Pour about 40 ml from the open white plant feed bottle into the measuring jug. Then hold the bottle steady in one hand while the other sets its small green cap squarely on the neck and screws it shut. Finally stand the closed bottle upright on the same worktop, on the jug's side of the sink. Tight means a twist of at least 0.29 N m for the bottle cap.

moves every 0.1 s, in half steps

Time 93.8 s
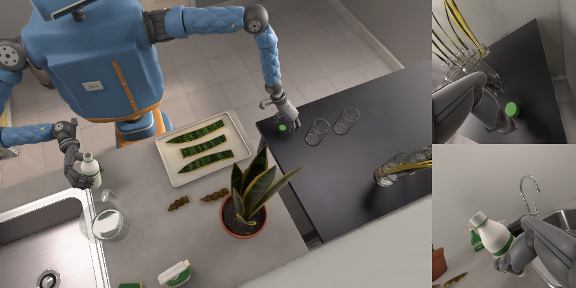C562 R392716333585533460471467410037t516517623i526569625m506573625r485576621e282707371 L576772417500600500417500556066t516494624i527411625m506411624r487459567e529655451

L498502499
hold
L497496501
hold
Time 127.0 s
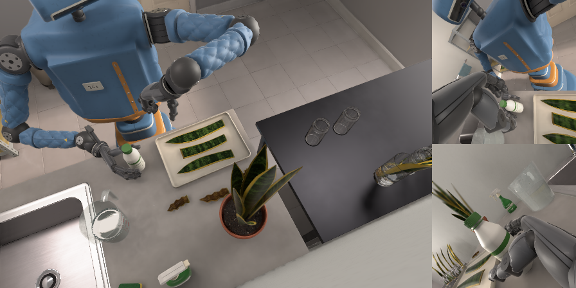C562 R422727353599511513513502401083t517497624i528596625m506597625r483597621e297730385 L456668365495598482589497455059t517491623i527415624m506416624r487460567e518641420

R454482494
R444476493
R437466493
R437456495
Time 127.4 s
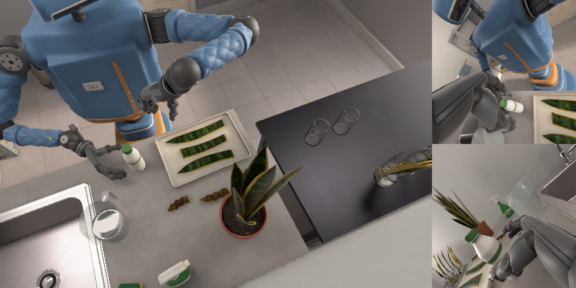C562 R410721351599511513513502401083t517497624i528596625m506597625r483597621e286724386 L456668365495598482589497455059t517491623i527415624m506416624r487460567e518641420

R441450494
R447448494
R459454496
R473468498
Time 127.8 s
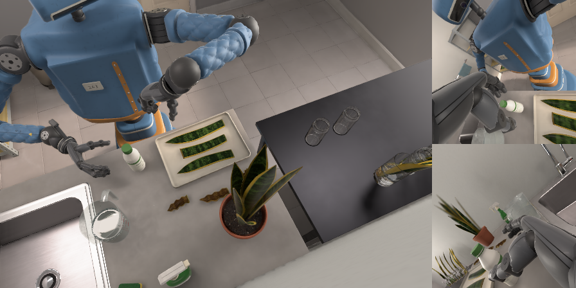C562 R399712349598511513513501401083t517497624i528596625m506597625r483597621e275713385 L456668365495598482589497455059t517491623i527415624m506416624r487460567e518641420

R485482500
R494490500
hold
hold
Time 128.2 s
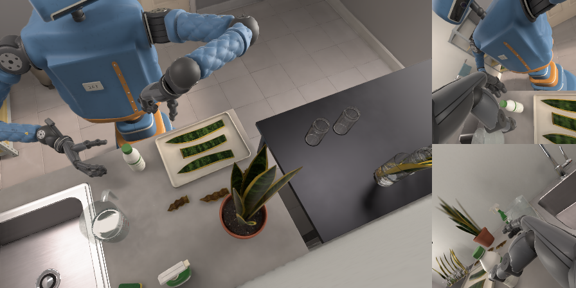C562 R398710349599511513513501401083t517497624i528596625m506597625r483597621e273711384 L456668365495598482589497455059t517491623i527415624m506416624r487460567e518641420

hold
hold
hold
hold
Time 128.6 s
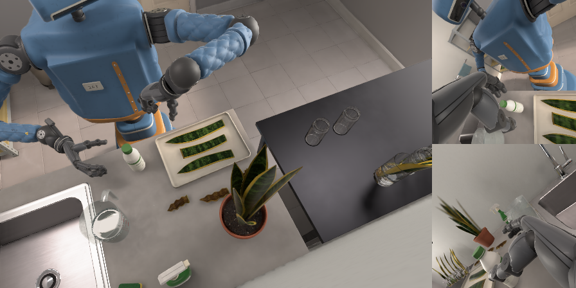C562 R398710349599511513513501401083t517497624i528596625m506597625r483597621e273711384 L456668365495598482589497455059t517491623i527415624m506416624r487460567e518641420

hold
hold
hold
hold
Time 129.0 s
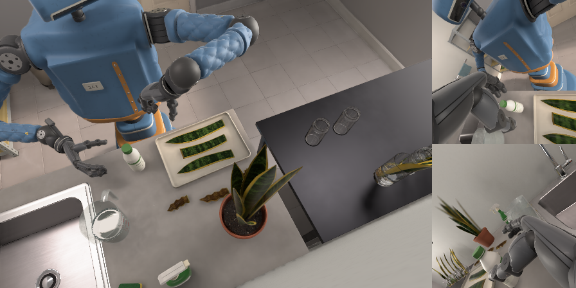C562 R398710349599511513513501401083t517497624i528596625m506597625r483597621e273711384 L456668365495598482589497455059t517491623i527415624m506416624r487460567e518641420

hold
hold
hold
hold
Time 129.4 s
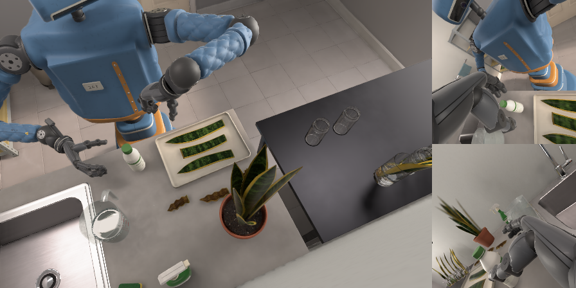C562 R398710349599511513513501401083t517497624i528596625m506597625r483597621e273711384 L456668365495598482589497455059t517491623i527415624m506416624r487460567e518641420

done
